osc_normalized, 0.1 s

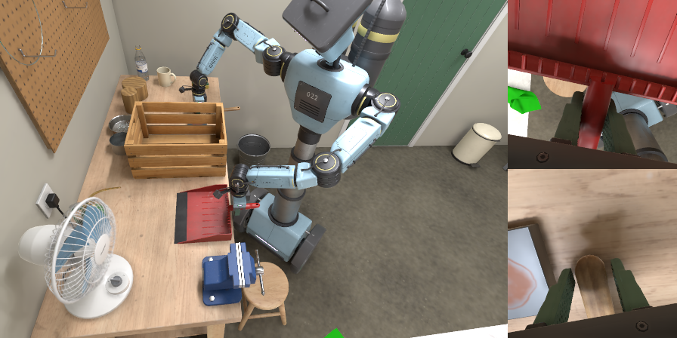R 104 -625 876, 4 -5 -100, -60 -80 1, 42. L 464 -42 879, 0 0 -100, -71 -71 0, 22. Camera 1022 337 1851, -59 -35 -73, -60 79 11

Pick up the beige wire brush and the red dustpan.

[-0.005, 0.002, 0.001, 0.063, 0.089, 0.000, 0.23, 0.000, 0.000, 0.000, 0.000, 0.000, 0.000, 1.00]
